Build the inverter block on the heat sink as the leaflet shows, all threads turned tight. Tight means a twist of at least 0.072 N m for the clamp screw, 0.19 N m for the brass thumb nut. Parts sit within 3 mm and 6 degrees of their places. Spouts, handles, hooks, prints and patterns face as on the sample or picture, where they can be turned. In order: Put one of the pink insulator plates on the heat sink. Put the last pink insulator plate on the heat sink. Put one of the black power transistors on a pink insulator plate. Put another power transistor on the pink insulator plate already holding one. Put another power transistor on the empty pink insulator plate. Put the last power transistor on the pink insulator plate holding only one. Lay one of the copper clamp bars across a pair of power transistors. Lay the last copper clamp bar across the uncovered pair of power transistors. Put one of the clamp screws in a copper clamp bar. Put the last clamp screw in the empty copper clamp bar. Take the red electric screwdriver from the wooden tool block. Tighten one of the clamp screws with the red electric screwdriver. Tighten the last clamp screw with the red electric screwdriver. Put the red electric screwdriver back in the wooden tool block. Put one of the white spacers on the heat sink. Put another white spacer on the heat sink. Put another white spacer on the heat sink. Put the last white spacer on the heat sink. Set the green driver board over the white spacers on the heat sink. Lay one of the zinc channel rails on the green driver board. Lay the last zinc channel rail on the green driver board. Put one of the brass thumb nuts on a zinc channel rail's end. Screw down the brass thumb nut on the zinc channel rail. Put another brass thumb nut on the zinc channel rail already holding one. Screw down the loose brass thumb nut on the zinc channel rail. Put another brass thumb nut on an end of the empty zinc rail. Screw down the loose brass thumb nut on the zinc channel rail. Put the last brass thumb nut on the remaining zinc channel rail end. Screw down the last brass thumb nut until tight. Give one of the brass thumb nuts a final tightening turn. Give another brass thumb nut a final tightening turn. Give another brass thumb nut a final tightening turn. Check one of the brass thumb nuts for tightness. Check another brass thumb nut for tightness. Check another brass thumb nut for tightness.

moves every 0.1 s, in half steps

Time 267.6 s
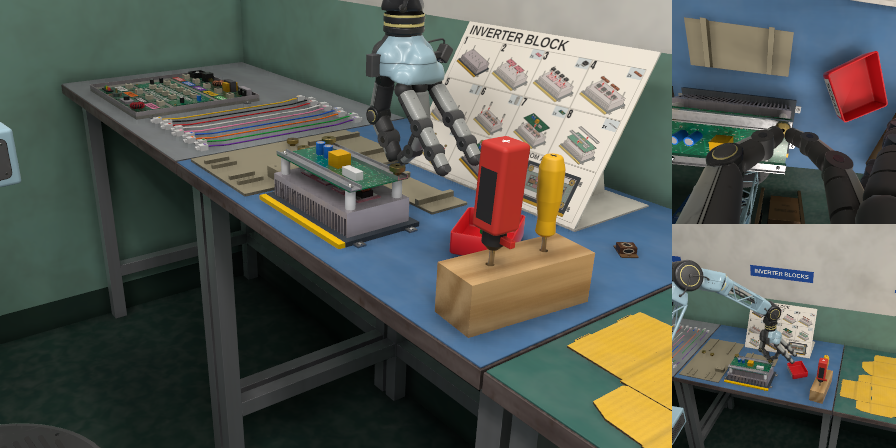C524 R524586517500600500567500426000t500487675i530627655m500511678r470623659e429453528

R498500502500404500500
R498500500502406500500r500502498
R500500500502406500500r500502498
R500500500500404500500r500502498
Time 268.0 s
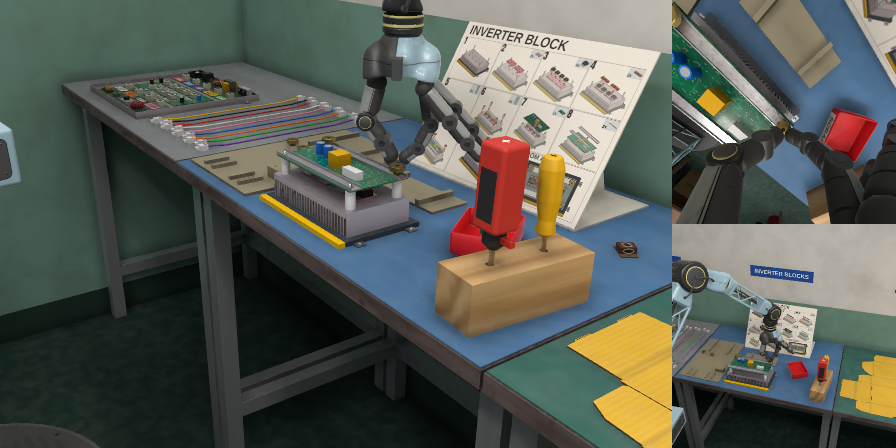C524 R524586517500600500599500488000t500487675i530627655m500511678r470623659e429451519

R500498500500404500500
R500500500500404500500r500502498
R500500498500406500500r500502498
R500500500502406502500r500502498
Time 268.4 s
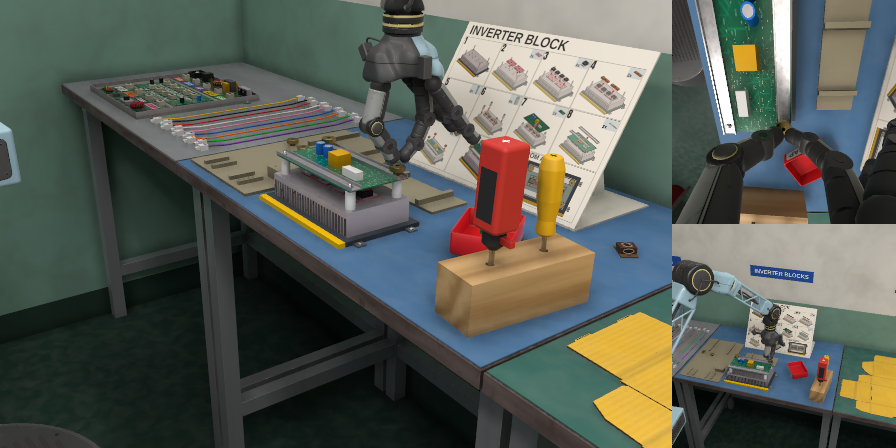C524 R524586517500600500582500557000t500487675i530627655m500511678r470621660e430450511

R500500500502404502500r500502498
R500502500500404500500r500502498
R498500500500406500500r500502498
R500500500502406500500r500502498
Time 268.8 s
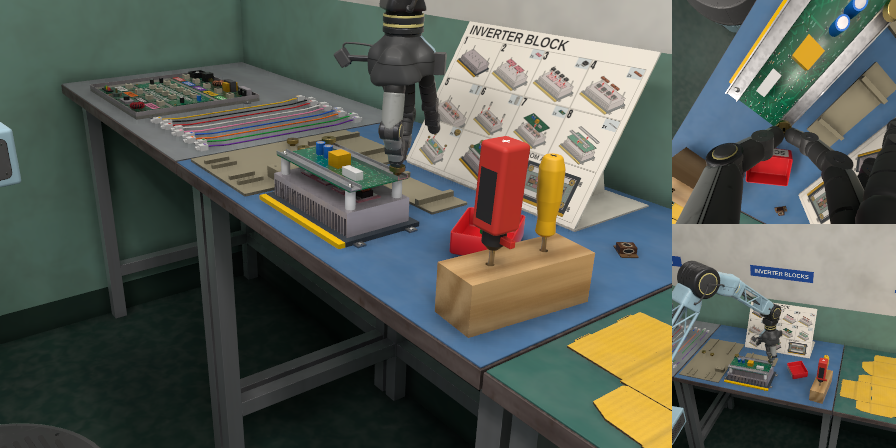C524 R524586518500600500525500597000t500487675i530627655m500511678r470620661e431450502

R502500500502404500500r500502498
R500500500500404500500r500502498
R498500502500404500500r500502498
R500500500502404500500r500502498e504506467
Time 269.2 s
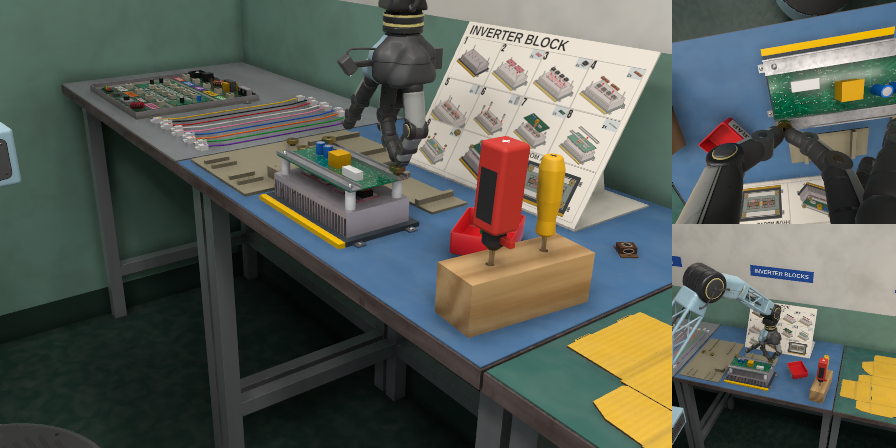C524 R524586518500600500454500589000t500487675i530627655m500511678r470617663e433450494

R500500498502406500500r500502498
R500498500500406500500r500502498
R500500500500404500500r500502498
R500500502500408500500r500502498
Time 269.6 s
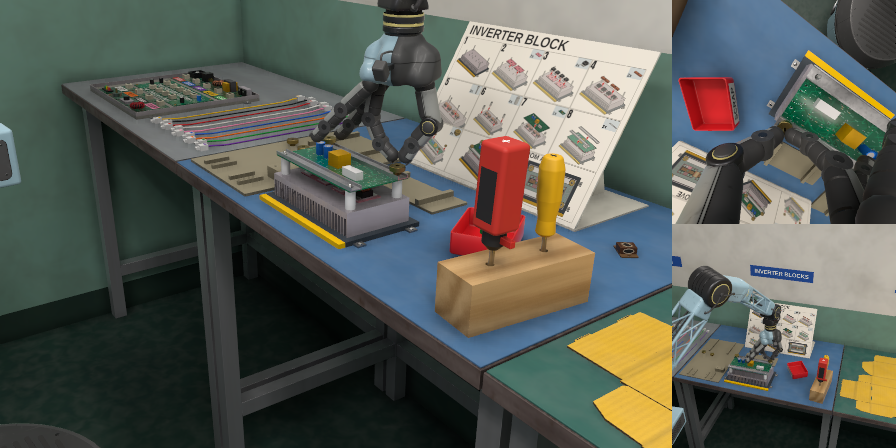C524 R524586517500600500407500537000t500487675i530627655m500511678r470614666e434452486

R500500500500418500500r500502498
R500502500500430500500r500502498
R500510500502446500500r500502498
R500514500502466500500r500502498e512516466
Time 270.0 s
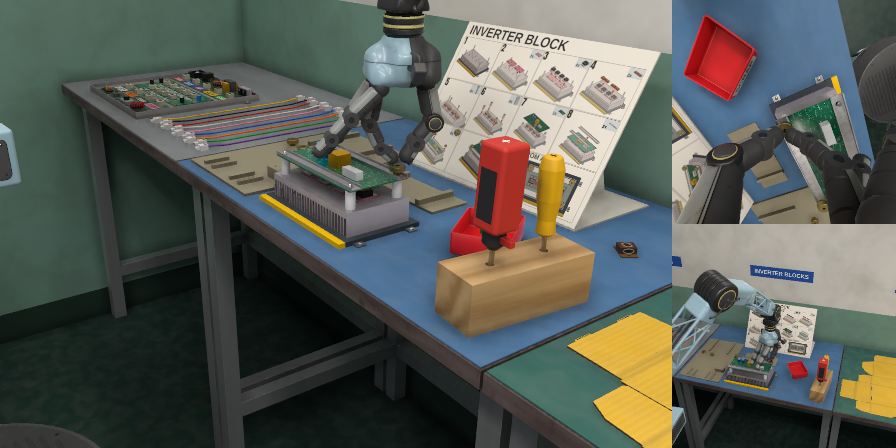C524 R524587518500600500401500485000t500487675i530627655m500511678r470609669e435454480

R498514500500486500500r500502498e513516470
R500516498500504500500r500502499e510512485
R502518500500524500500r500502499
R502518500500542500500
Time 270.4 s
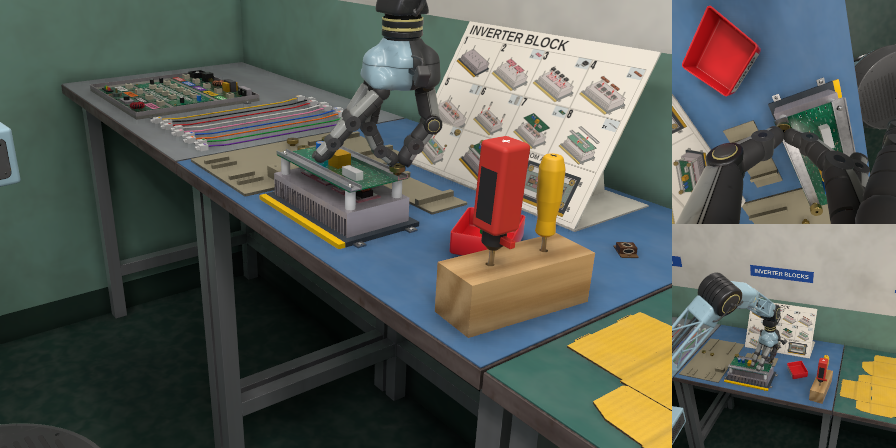C524 R524587518500600500401500485000t500488675i530627655m500509676r470607671e436456476

R502518500500560500500
R502518500500578500500r500502499
R502518500500590500500m500500501
R502518500498596500500r500502499
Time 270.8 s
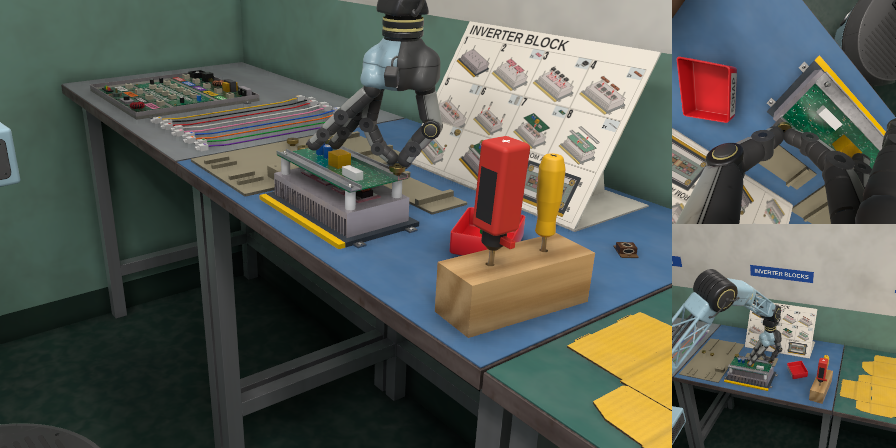C524 R524587517500600500407500537000t500488675i530627655m500510676r470609670e435454482

R502518500498598500500
R502518500500600500500
R502516500500600500500
R502516502498598500500
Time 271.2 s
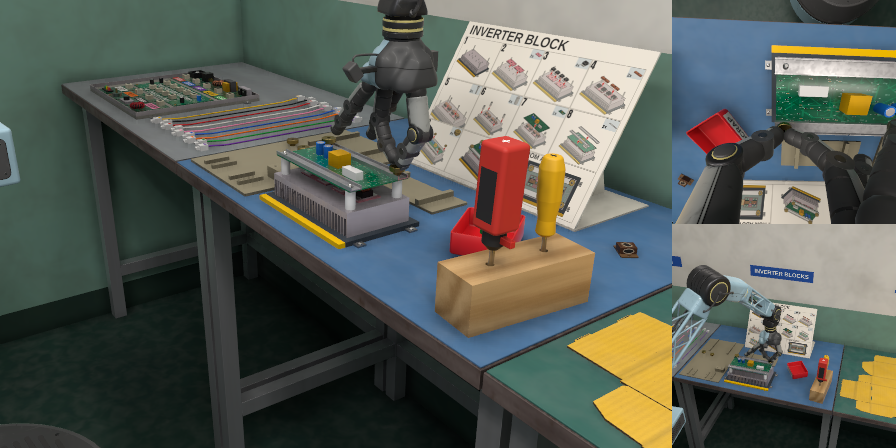C524 R524587517500600501454500589000t500488675i530627655m500510676r470611668e434452491

R502516502498598500500
R502516500500600500500
R502516500500600500500r500502499
R502516500498598500500
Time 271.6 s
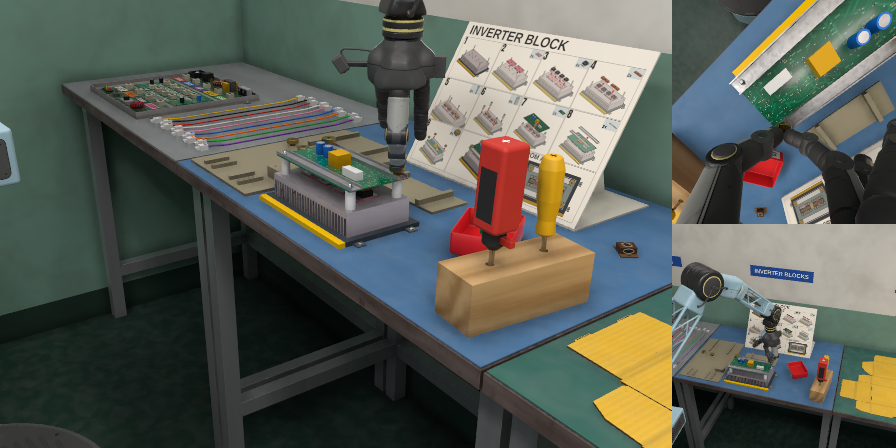C524 R524588518500600501524500597000t500487675i530627655m500509676r470612668e433451500

R502516498498598500500r500502499
R502516498500600500500
R502516498500600500500
R502516498498598500500r500502498
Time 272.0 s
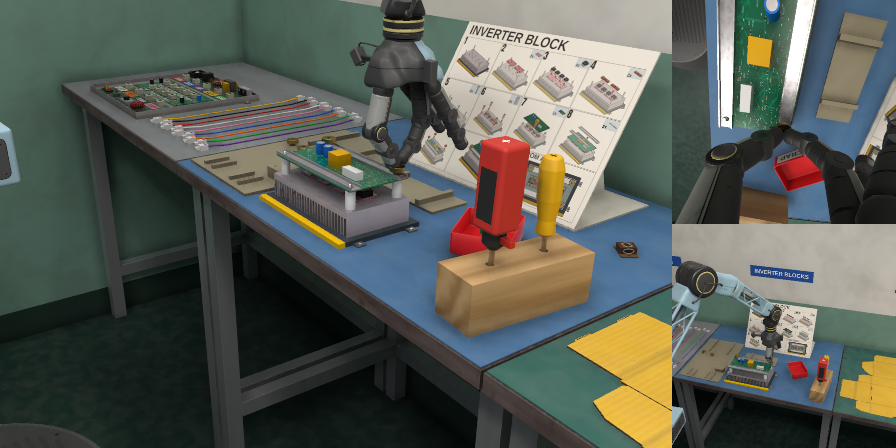C524 R524588518500600501582500557000t500487675i530627655m500509676r470613667e432451508

R500516498498598500500
R500516498498600500500
R500516498498600500500
R500516500498598500500
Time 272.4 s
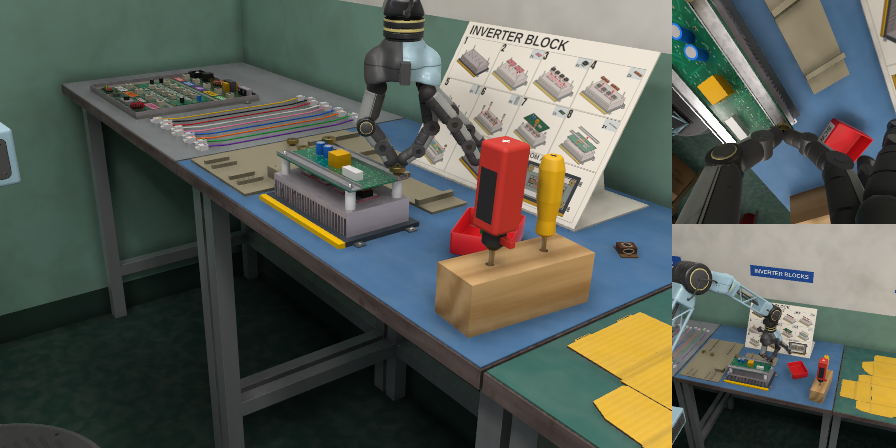C524 R524588517500600500599500489000t500487675i530627655m500508675r470614665e431452517

R500516500498598500500
R500516500498598500500
R500516500498598500500
R500516502498598500500
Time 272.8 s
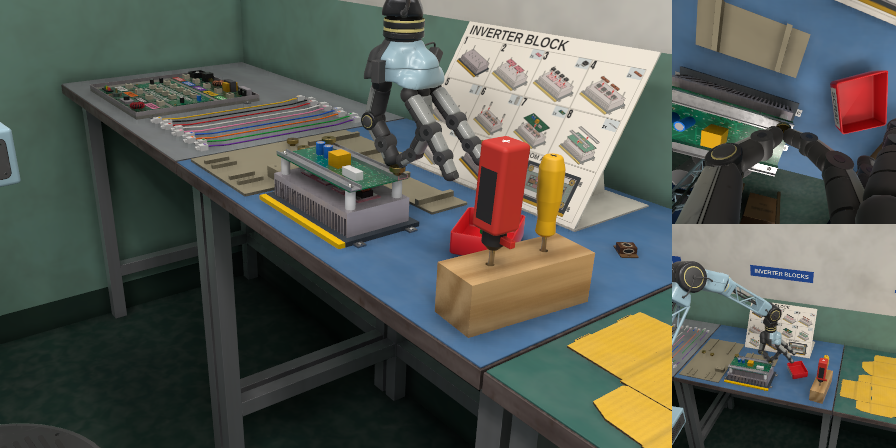C524 R524588517500600500568500427000t500487675i530627655m500508675r470614665e430453526

R500516502498600500500
R500514502498600500500
R502514502498598500500
R502514502498598500500
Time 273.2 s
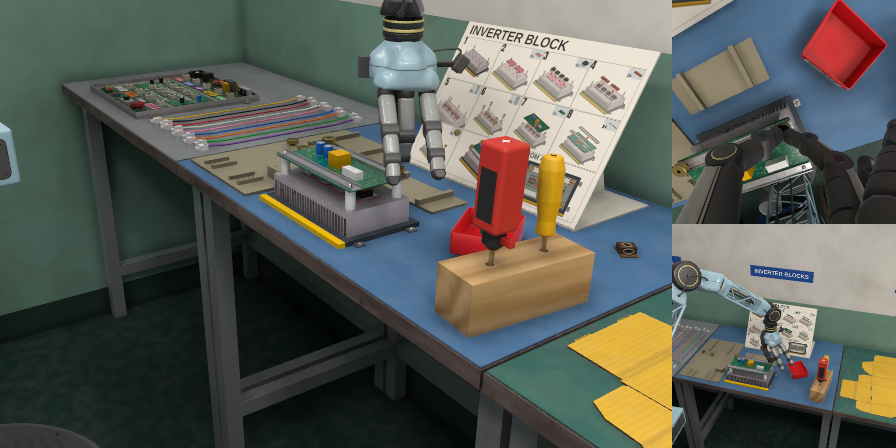C524 R524588517500600500503500400000t500487675i530627655m500509676r470614665e429456535

R502514502498598498500
R502514502498598500500
R502514502500600500500
R502514502500598500500r500505496
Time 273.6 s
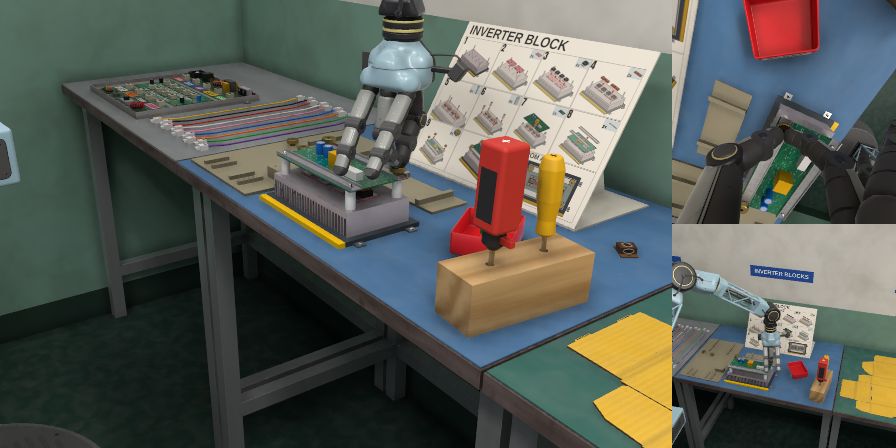C524 R524588517500600500436500423000t500488675i530627655m500509675r470614665e428461544

R502514502500596500500e502536550
R502514502498594500500r500505496e503542556
R502514502498586500500m500500501r500505496e502544554
R504514500500576500500r500505496e503538544
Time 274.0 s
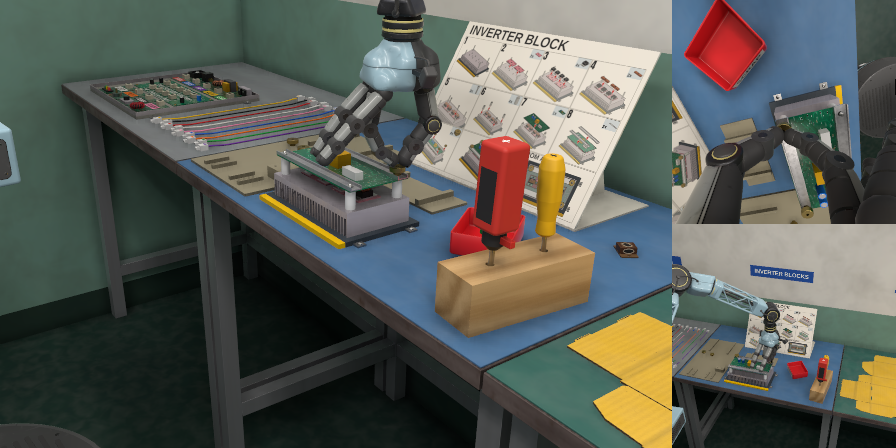C524 R524588517500600500402500479000t500488675i530627655m500509676r470620661e428467554

R504514500500562500500t500501500r500505496
R504514500500546500500
R502514500500524500500
hold
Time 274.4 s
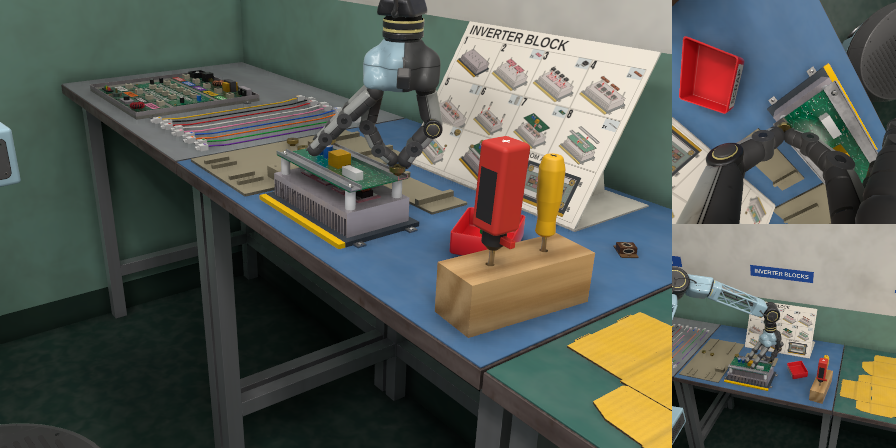C524 R524588517500600500401500512000t500488675i530627655m500510675r470625657e428471558

hold
R502498500
R502488500498500500500
R502486500500486498500r500502498
